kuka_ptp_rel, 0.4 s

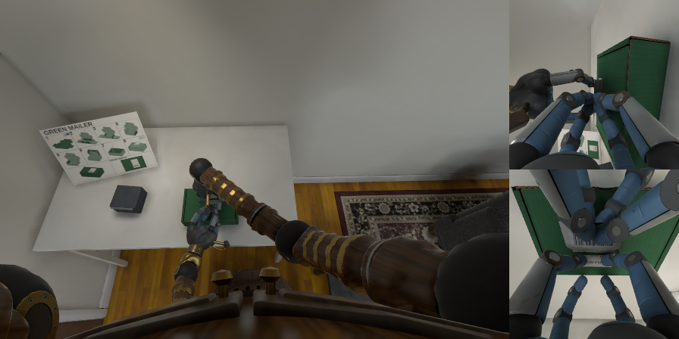R joints -36 21 -9 61 -3 -75 1, 563 159 100, 14 -1 -99, 71 70 10, 45, tips 0 -32 179, 32 0 179, 0 32 179, -33 0 179. L joints 11 -29 -4 80 133 -30 -96, 469 161 119, 93 -26 -25, -36 -68 -63, 2, tips 0 10 178, 10 -1 179, 0 -11 179, -11 -1 178. Torso joints 713. Base. Camera 99 -2 1140, 48 -3 -88, -6 -100 0

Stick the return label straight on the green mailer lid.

R: PTP_REL {A1 -0.11, A2 0.42, A3 -0.03, A4 -1.77, A5 0.06, A6 1.31, A7 0.17}
R: GRIP(44.8)
R: SET_index({index_x 1.5, index_y -1.0, index_z 0.4})
L: PTP_REL {A1 -0.03, A2 0.04, A3 0.02, A4 -0.03, A5 -0.02, A6 0.03, A7 0.05}
L: GRIP(0.0)
